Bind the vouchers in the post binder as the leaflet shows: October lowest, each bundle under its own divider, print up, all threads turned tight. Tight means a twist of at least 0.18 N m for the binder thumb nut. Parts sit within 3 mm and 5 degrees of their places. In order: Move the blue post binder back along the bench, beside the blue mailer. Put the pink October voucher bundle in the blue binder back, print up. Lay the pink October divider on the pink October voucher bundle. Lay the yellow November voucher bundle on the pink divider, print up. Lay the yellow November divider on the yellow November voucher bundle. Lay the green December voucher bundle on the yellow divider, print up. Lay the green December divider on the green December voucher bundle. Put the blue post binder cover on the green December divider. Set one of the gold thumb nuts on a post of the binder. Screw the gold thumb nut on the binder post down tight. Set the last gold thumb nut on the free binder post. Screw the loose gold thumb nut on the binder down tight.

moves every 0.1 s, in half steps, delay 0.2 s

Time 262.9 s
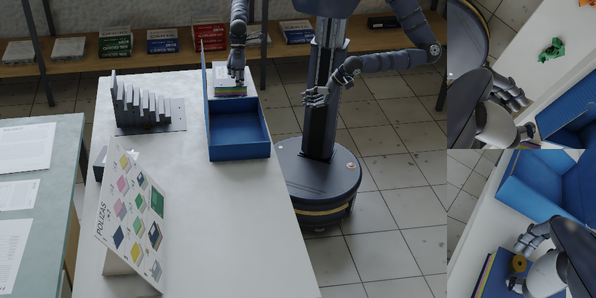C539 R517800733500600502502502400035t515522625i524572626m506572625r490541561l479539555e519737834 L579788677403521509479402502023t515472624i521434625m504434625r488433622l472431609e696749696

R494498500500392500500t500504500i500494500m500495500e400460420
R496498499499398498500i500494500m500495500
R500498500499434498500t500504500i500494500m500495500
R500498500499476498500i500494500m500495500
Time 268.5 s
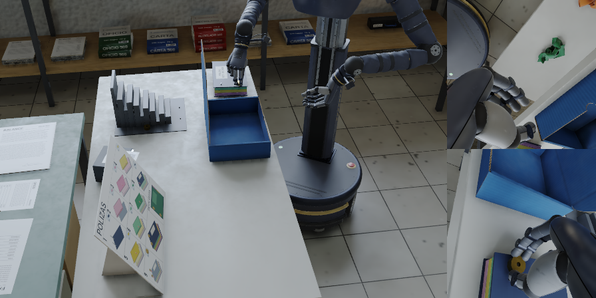C539 R517800732500600501467501406018t514529624i524561626m507564625r490541556l478542551e542747833 L579788677403521509479402502023t515472624i521434625m504434625r488433622l472431609e696749696

R501500502500498500500t501503499i500498499m500498499r500499500
R501500502498496501500t500499500i500501500m501501500
R497500503498494501500t500497500i500502500m501502500
R497500503499488498500t500496500i500503500m500503500e481492506
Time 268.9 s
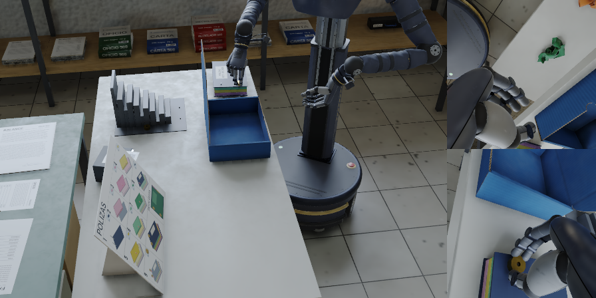C539 R517800732500600501467500406019t514529624i525562626m506565626r490543556l478542551e542746833 L579788677403521509479402502023t515472624i521434625m504434625r488433622l472431609e696749696

R497502503502454499500t500495500i500504500m500504500e441480506
R498502501500416500500t500496500i499508499m500505499r500499502l501498502e396466501
R498500499499396498500i499507499m500503499r500499506l500498505e348442488
R498498499499392498500i499504500r500499505l500499504
